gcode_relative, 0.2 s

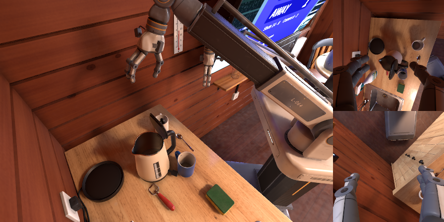R 441 -213 215, 0 0 -100, 0 100 0, 126, tips 0 -75 146, 12 74 147, -12 74 147. L 692 159 440, 33 15 -93, -58 -75 -32, 90, tips 0 57 146, 12 -51 147, -12 -51 147. Camera 531 638 739, 13 -71 -69, -99 -14 -4

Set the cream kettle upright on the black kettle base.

T1 G91 G1 X-0.9 Y-18.8 Z-0.3
T2 G91 G1 X-0.7 Y-3.9 Z-27.6 A7.0 B6.5 C-12.2 S74.5
T2 M100 (thumb) 0.0 -4.5 0.0
T2 M100 (index) 0.0 6.3 -0.1
T2 M100 (middle) 0.0 6.3 -0.1
